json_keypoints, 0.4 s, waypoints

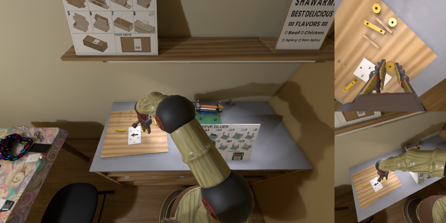R 472 463 98, 1 1 -100, -48 -88 -2, 27. Base. Camera 49 215 932, 60 13 -79, 22 -98 0
{"arm": {"points": [470.6, 462.1, 217.7, 483.3, 484.1, 98.1, 460.7, 442.7, 97.3]}, "base": [0.0, 0.0, 0.000]}

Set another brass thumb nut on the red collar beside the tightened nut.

{"arm": {"points": [526.4, 387.7, 250.3, 528.0, 398.9, 130.4, 527.1, 378.6, 130.2]}, "base": [0.1, 0.1, 0.000]}
